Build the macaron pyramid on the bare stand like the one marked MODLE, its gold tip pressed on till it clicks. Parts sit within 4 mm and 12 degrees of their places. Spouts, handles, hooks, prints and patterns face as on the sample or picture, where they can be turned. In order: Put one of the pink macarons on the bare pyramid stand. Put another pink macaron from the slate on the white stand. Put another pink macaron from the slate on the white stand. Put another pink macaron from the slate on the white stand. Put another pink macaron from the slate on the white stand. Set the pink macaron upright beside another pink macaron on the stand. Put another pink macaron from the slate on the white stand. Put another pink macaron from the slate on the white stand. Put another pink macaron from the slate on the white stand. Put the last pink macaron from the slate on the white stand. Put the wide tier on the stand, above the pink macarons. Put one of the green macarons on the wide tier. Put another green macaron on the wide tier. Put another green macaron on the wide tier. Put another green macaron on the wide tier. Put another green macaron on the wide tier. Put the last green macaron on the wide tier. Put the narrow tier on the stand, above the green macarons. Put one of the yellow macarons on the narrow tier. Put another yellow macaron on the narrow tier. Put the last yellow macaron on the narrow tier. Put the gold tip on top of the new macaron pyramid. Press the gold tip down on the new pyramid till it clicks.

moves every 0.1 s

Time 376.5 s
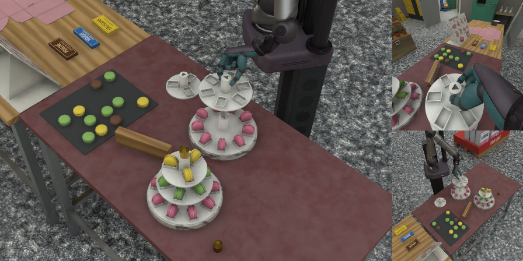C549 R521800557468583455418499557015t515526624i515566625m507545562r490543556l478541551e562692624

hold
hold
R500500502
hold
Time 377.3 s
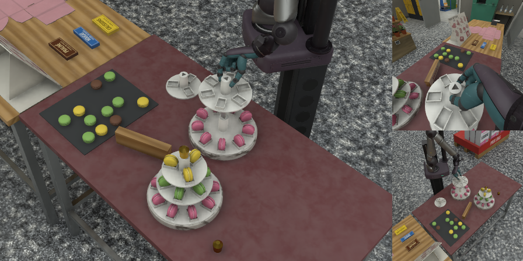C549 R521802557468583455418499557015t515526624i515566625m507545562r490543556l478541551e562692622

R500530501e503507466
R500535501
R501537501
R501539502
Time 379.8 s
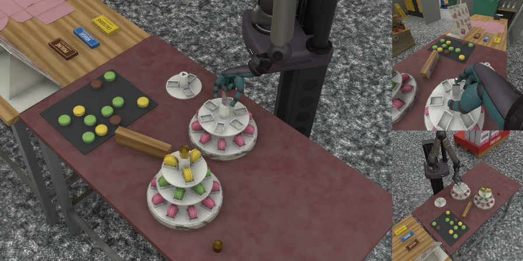C549 R520819557470584455417501556032t515514624i515579626m506544572r490541563l479539558e562697602

R470440500497501495500m500500502r500500502
R456446499495501493500r500500502
R445453499495502492500r500500502l500500501
R436462498495502493500r500499501
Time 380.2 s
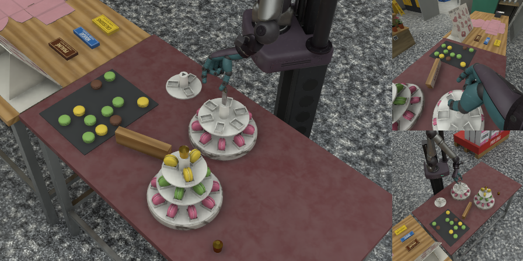C549 R509802556475584452419509558032t515515624i515579626m506544574r490541565l478539559e560692623

R432470497495502493500
R429478497496501494500
R427483498496501495500
R425488499497502496500e482505474
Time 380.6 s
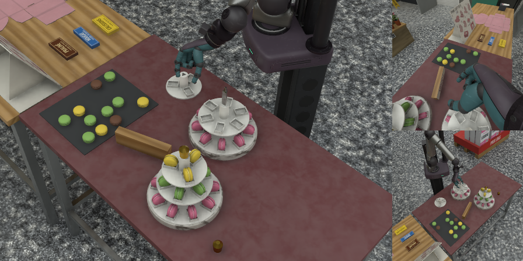C549 R487794554481584449421518559032t515515624i515579626m506544574r490540566l478539560e558692624

R425492498
R425497498499502499500
R426501498500502500500
R427505498501502501500
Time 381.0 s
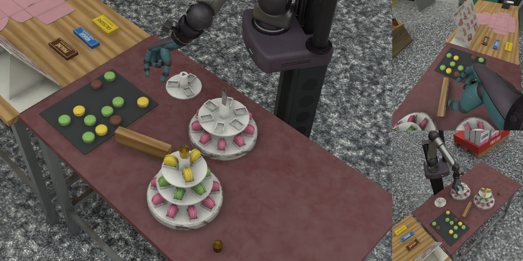C549 R463792552482584448423521560032t515515624i515579626m506544574r490540566l478539560e549695613

R428509497502502502500
R429513497503502503500e455525468
R430518497504502504500e452529470
R432524497505502505500e451533472
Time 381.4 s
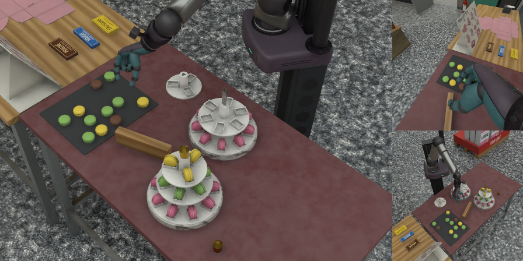C549 R440796550479585451424517562032t515515624i515579626m506544574r490540566l478539560e535702603

R435530497505502505500e452538471
R440538497505502506500
R446545497505502506500
R454554497506501506500
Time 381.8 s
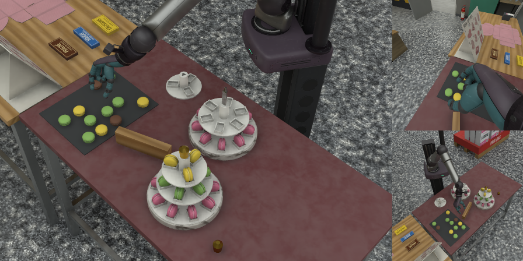C549 R419807548474586457424509564032t515515624i515579626m506544574r490540566l478539560e520714593

R463560498505501506500
R473566499504501505500e477556463
R482569499503501504500
R489570499
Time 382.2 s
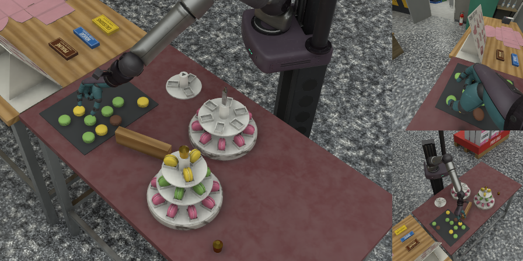C549 R408827547469587461425502566032t515515624i515579626m506544574r490540566l478539560e511731583

R495567500
R498558501
R500546501500500501500e496538481
R501529501
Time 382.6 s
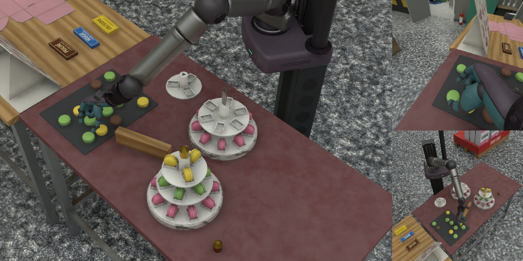C549 R406847547468587462425501566032t515515624i515579626m506544574r490540566l478539560e508746575

hold
R501505502
hold
R501500501
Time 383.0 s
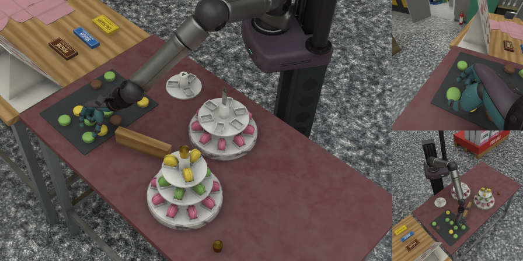C549 R406851547467587462425500566032t515515624i515579626m506544574r490540566l478539560e508749573

hold
hold
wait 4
R501507502
R501516502
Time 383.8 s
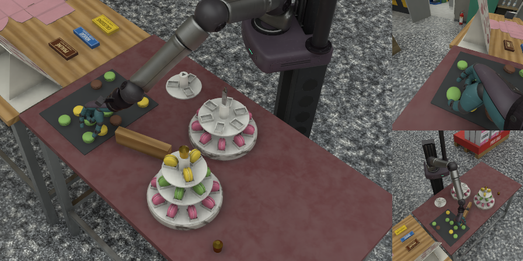C549 R407852547467587462425500566032t515515624i515579626m506544574r490540566l478539560e508750573

R501522502
R501521501
R501514501
R501507501
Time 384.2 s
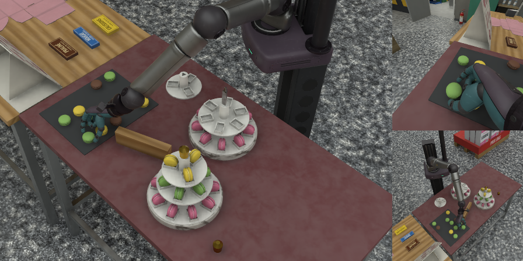C549 R407858547467587462425500566032t515515624i515579626m506544574r490540566l478539560e508755572

hold
hold
hold
R500499502t500505500i500495500
hold
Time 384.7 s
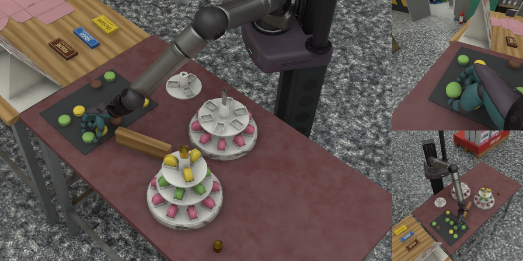C549 R406859547467587462425500566028t515517624i515577626m506544574r490540566l478539560e508756571

Rt500505500i500494500
Rt500504500i500494500
R500498501t500504500i500494500
R501496501t500501499i500497499
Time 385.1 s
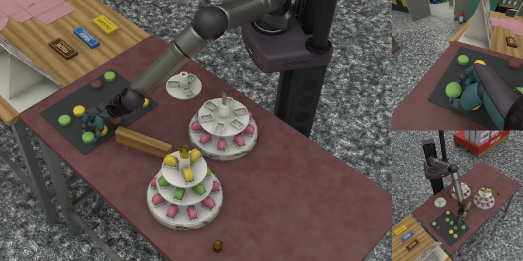C549 R406859547467587462425500566023t515520625i515573626m506544574r490540566l478539560e507756572

R501487501t501506499i501493498m500500499r500501499l501500499
R503477501501500500500t501511498i502489497m500500497r500500497l501500497
R508462501503498498500i501490498e503467512
R514452501506496495500t501512498i501490498m500500497r500500497l501500497e504455520
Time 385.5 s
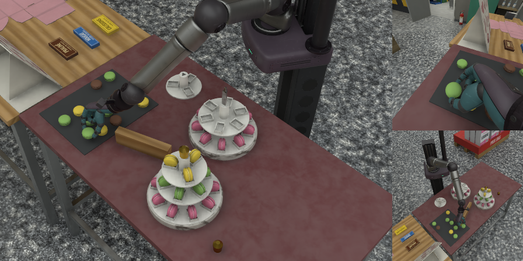C549 R407851547468588464424500565022t515520624i515571625m506544571r490540563l479539557e508750573

R523451500510492491500m500500497r500500497e504450526
R530456500513489489500i501489498m500500497r500500497l500500498
R537465499516487488500t501512498m500500497r500500497l500500498
R542472499517486487500m500500497r500500497l500500498
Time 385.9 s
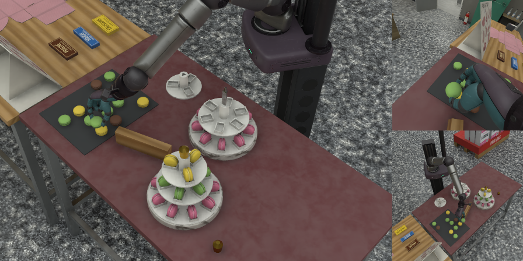C549 R417838548482595474417499556022t515521624i515571625m506544567r490540560l479540554e510735581

R545478498518486488500m500500497l500501498
R547482498519486488500m500500497r500501498l500501498
R549486498519486489500e516480504
R551488498520486490500m500501498l500501499e518483500
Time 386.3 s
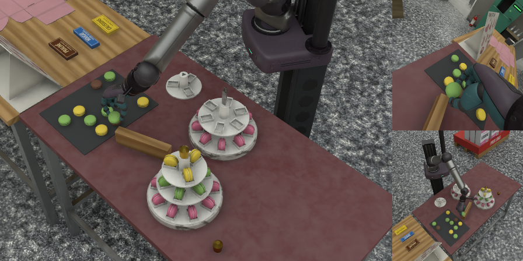C549 R433833548496600493410499543022t515521624i515571625m506544564r491541557l479541552e514726585

R553490498520486491500r499501499l500501499e520485497
R553492499520486491500e520487495
R554493499520486492500
R554494498521486493500r500502499
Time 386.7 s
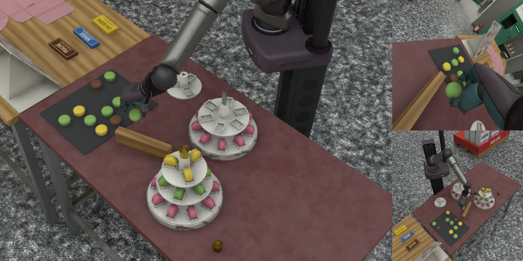C549 R450831549504599516404499528023t515521624i515571625m506545563r490541557l478542551e521721584

R555496498522486494500
R555497498522486495500
R555497498521486496500e524498486
R555498499521486496500e526500485
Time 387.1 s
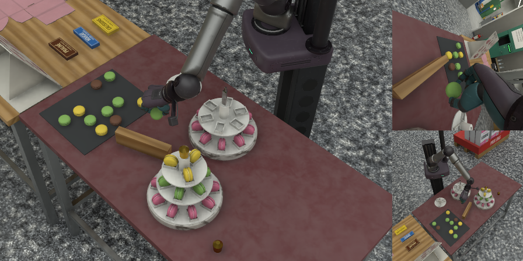C549 R467830549504592539401499512023t515521624i515571625m506545563r490543556l478542551e528719581

R555499499522486497500
R554500499522486498500
R553500499522487499500
R552501499522487500500
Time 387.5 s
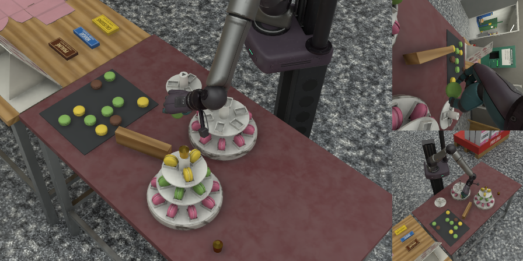C549 R484829550498580560400499497023t515521624i515571625m506545563r490543556l478542551e536720576

R551501499522486501500
R550502499522486502500e529512478
R547502499521486502500e529514478
R543503500520487503500
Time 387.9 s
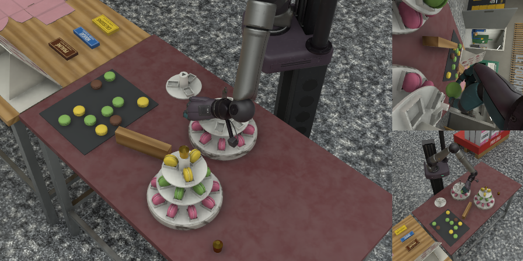C549 R499829550485563576402499481023t515521624i515571625m506545563r490543556l478542551e545723570

R535502501517489503500
R527502501514492503500
R517500501509495502500
hold
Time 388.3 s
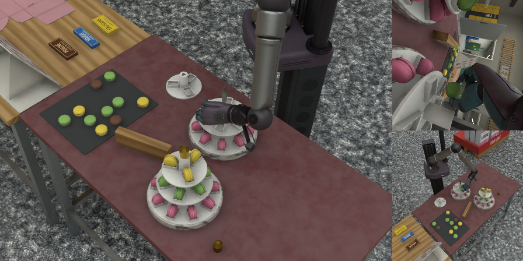C549 R507830550476551583404499472023t515521624i515571625m506545563r490543556l478542551e551727566

hold
hold
hold
R500505500
R500510500499499499500
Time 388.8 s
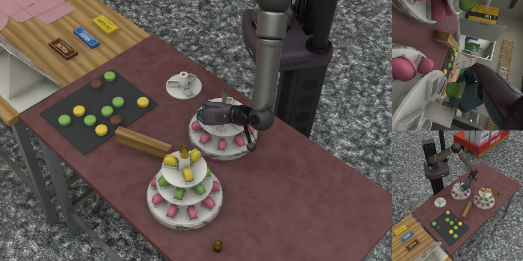C549 R507830550476550583404500472023t515521624i515571625m506545563r490543556l478542551e552727565

R500514500
R500514501
hold
hold
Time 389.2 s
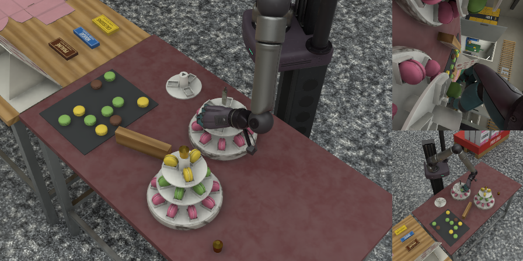C549 R507834550475551583404500471023t515521624i515571625m506545563r490543556l478542551e551730564

R501501501
hold
R501500501
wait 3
R500499501t500506499i501494499
R500498501t501500500i500499500
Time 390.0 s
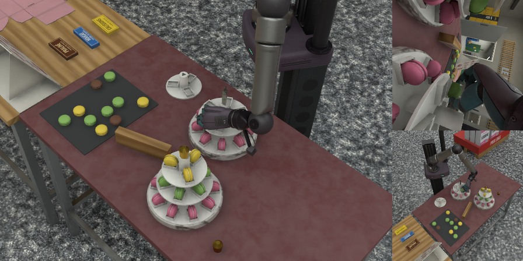C549 R507835550475551583404500471023t515520624i515572625m506545563r490543556l478542551e551730563

Rt500498500i500502500
R500496501t500496500i500504500
R500488502t500495500i500506500m500499503r500499502l500499501
R496480502t500496500m500499507r500497503l501497503
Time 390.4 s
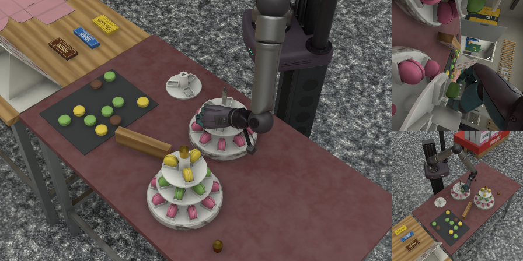C549 R507833550475551583404500471030t515516624i515577625m506544565r490542557l478541552e551729564

R483470504t500498500m500498507r500498506l501498505e498481514
R467465507m500500506r500499504
R450468510m500500504l500500502
R438474512m500501503r500500502l500500502
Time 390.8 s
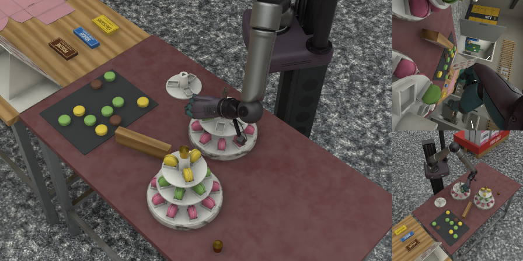C549 R496823552475551583404500471031t515515624i515578625m506543572r490540562l479539556e548723569

R430481513499500500500m500500502
R427486513r500500502e473498511
R426491514498499500500m500500501r500500502l500500502e473502509
R426494514498499500500r500500502e472506507
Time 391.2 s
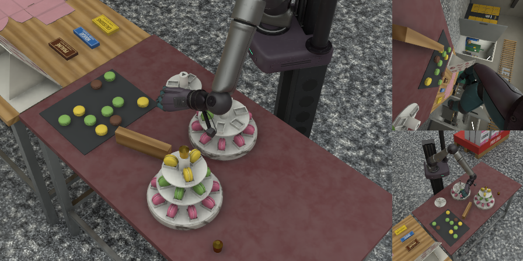C549 R473819554476552582404501471032t515514624i515579625m506544574r490540564l478539558e539722573

R426497515497499500500r500500502e469508507
R426499515496499500500e467511507
R426502515496499499500e465514507
R426505515496499499500
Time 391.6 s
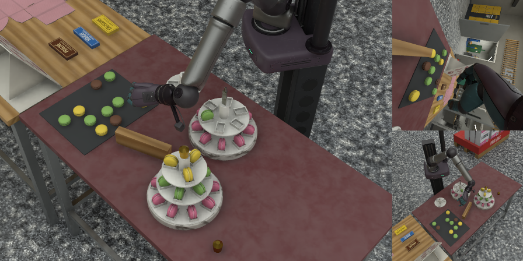C549 R449819558476555580404501471032t515514624i515579625m506544574r490540566l478539559e529725575

R426508514496498499500
R427512514495498500500
R429517514495498500500
R431522514494498499500e460535508
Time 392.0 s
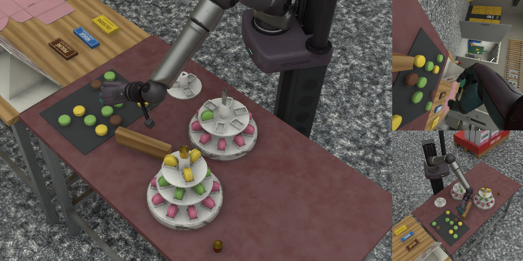C549 R425824561476559577405500470032t515514624i515579625m506544574r490540566l478539559e516732577

R436532513494498499500
R443541511494498499500
R457552509
R472557506496499500500
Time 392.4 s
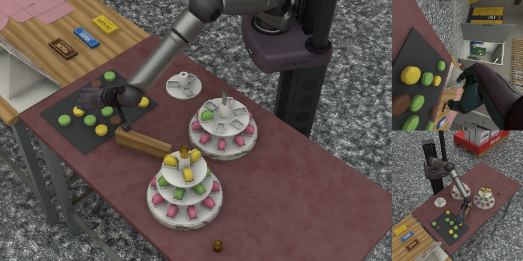C549 R407837564476563574405501468032t515514624i515579625m506544574r490540566l478539559e504746579

R486554504
R494544502
R499528501
R500515501
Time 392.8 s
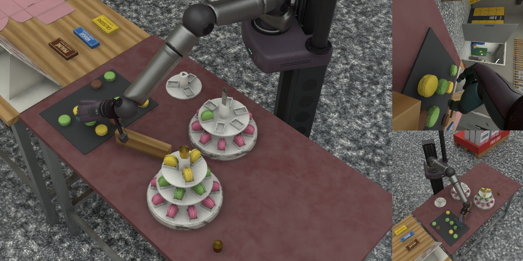C549 R405851564476564573405500468032t515514624i515579625m506544574r490540566l478539559e499759579

hold
R501501501
hold
hold
R501507500e501509496
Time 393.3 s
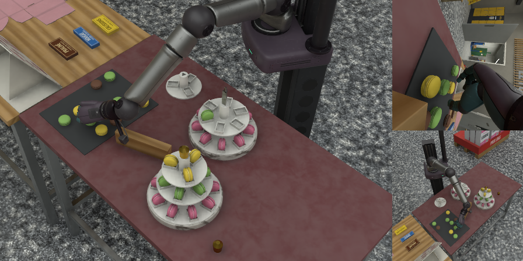C549 R405851564475564573405500468032t515514624i515579625m506544574r490540566l478539559e499760578

R501516500
R501522501
R501521501
R501515501500500500500
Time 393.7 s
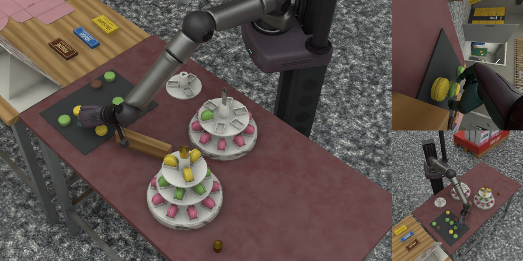C549 R405857564475564573405500468032t515514624i515579625m506544574r490540566l478539559e499765577

hold
hold
hold
hold
R500499501t500505500i500495500
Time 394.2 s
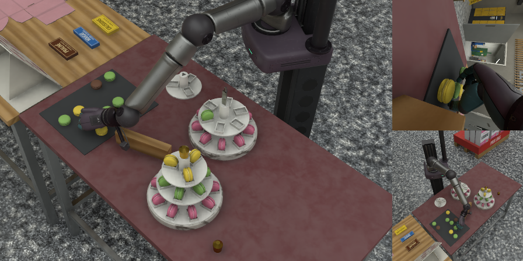C549 R405859564475564573405500468032t515514624i515579625m506544574r490540566l478539559e499767577

hold
R499499501t500505500i500495500
Rt500504500i500495500
R500498501t500504500i500495500
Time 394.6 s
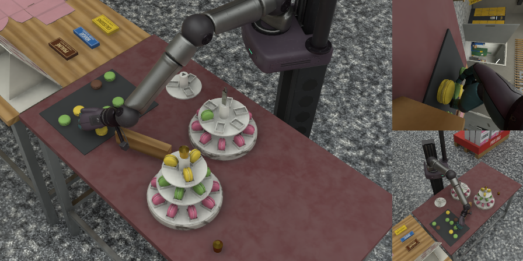C549 R404859564475564573405500468024t515519624i515574625m506544574r490540566l478539559e498767577

R501495501t500501500i500498500
R502485501t500506499i501494499m500500498r500500499l501500499
R503473501t501511498i502489498m500500497r500500497l501500497
R503457499t501512498i502488498m500500497
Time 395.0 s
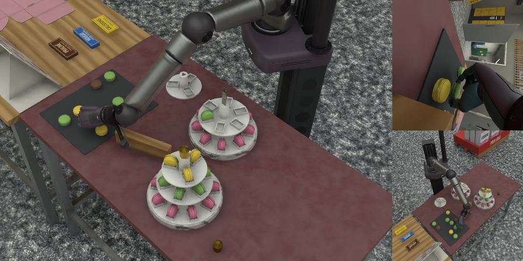C549 R404856564475564573405500468023t515520624i515572625m506544572r490540565l479539558e499764578

R503444497499500500500t501513497i501487497m500500497r500500497l501500497e509459504
R505433495498501500500m500500497r500500497l501501498
R508428492496501501500m500500497l501501498
R513427490493502502500t501513498m500500497r500500497l500500498
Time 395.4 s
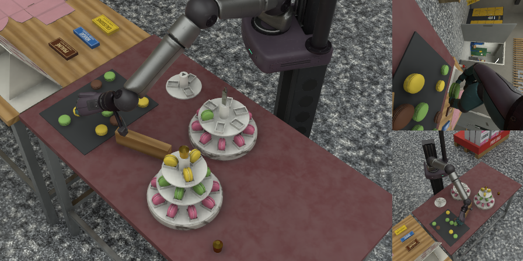C549 R406837562475566571405499468022t515521624i515571625m506544569r490540561l479540555e502749579

R519428488489504503500
R527431485485505504500m500500497r500501497l500500498e528446511
R536435483482506505500
R544441482480507506500m500500497l500501499
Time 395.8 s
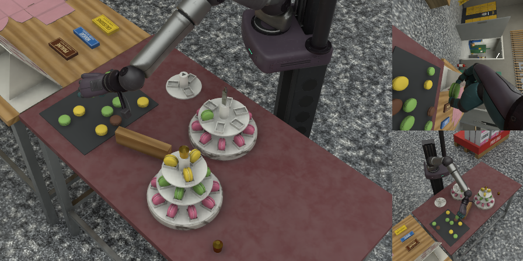C549 R413815557476574562404491473022t515520624i515571625m506544565r491541558l479540552e510731584

R551447482479509506500m500501498r499501498l500501499
R556455483478510505500
R560462484477510505500
R563469485477510505500r500502499l500501499
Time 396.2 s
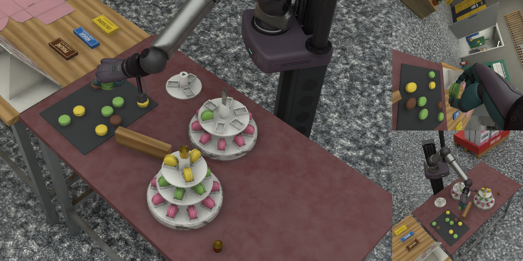C549 R430801551476586545403480486023t515520624i515571625m506545563r490542556l479541551e523715589

R565473486477510505500e543466517
R567478487477511504500e543470517
R568482489477511504500
R570487490477512504500
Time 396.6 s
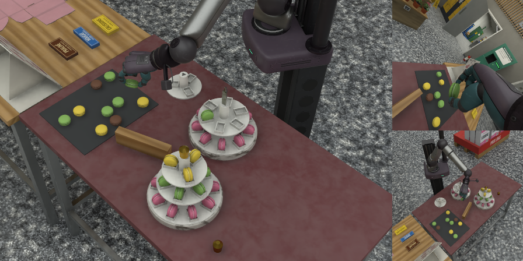C549 R451794546476594524403474503023t515520624i515571625m506545563r490543556l478542551e537705596

R571491492477512504500
R572494493477512503500
R573497494477513503500
R573500495478513503500
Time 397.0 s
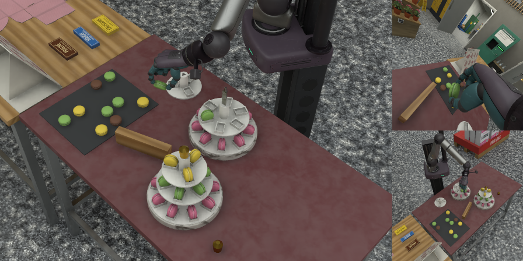C549 R474791542474596502406474522023t515520624i515571625m506545563r490543556l478542551e548698603

R573503496478513503500
R572507498478513503500
R572511500478513503500e523495508
R571515502478513503500
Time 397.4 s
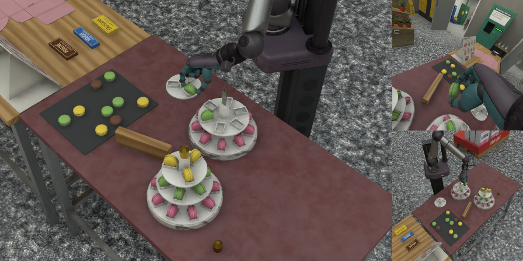C549 R497793541470594483411479541023t515520624i515571625m506545563r490543556l478542551e555696607

R569519504478513503500
R567525507477513503500
R563532509478513503500
R558542512479512503500
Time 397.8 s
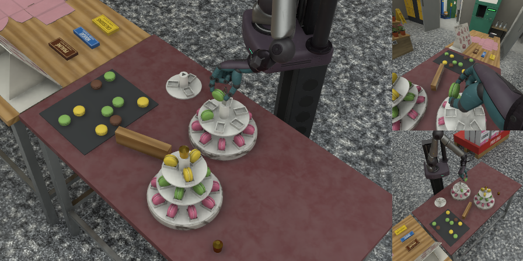C549 R518800542463586465419489557023t515520624i515571625m506545563r490543556l478542551e561696606

R550550514481511503500
R538557515485509502500e520523453
R525559514489506501500
R514554510
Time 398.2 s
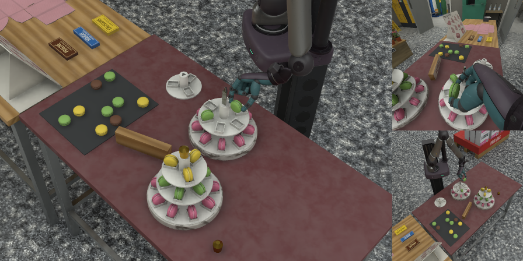C549 R532817546457578454425498566023t515520624i515571625m506545563r490543556l478542551e567702593

R506544507
R503528504
R501514503
hold
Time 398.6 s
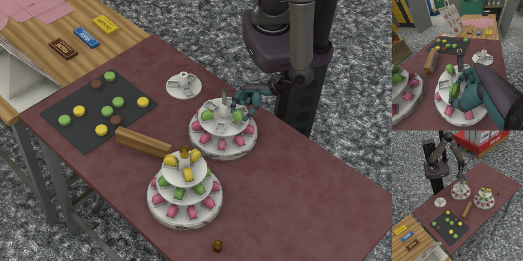C549 R533829547457577453426500567023t515520624i515571625m506545563r490543556l478542551e570709583

hold
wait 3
R499500501
R499500500
hold
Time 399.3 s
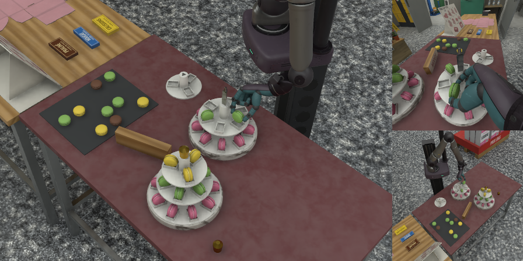C549 R533829547457577453426500567023t515520624i515571625m506545563r490543556l478542551e569709583

hold
hold
R500505502
R500510502
R500514502
